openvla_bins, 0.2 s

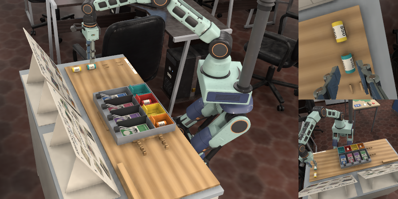R -304 -220 1952, -7 80 60, -41 -57 71, 38. Base. Camera 1103, 7 -80 -60

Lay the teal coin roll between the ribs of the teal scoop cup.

128 129 129 128 128 128 69 128 128 128
